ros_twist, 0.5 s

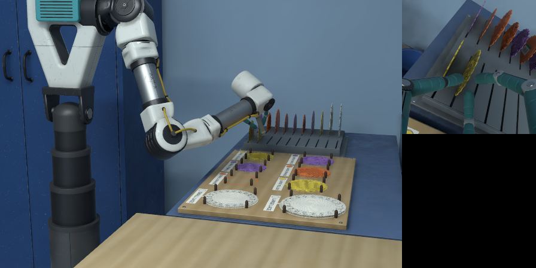R 439 -513 870, 80 -1 -61, -1 -100 0, 19, tips 0 -15 200, 14 8 199, -14 8 199. Base. Camera -1578 -878 1300, 94 27 -22, 28 -96 0

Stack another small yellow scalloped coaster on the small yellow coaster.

twist: {linear: {x: 0.015, y: -0.001, z: -0.011}, angular: {x: 0.00, y: 0.00, z: 0.00}}
gripper: {position: 0.010}
thumb: {thumb_x: 0.000, thumb_y: 0.012, thumb_z: -0.002}
index: {index_x: -0.008, index_y: -0.004, index_z: 0.002}
middle: {middle_x: 0.008, middle_y: -0.005, middle_z: 0.001}
cmd_vel: {linear: {x: 0.000, y: 0.000}, angular: {z: 0.000}}
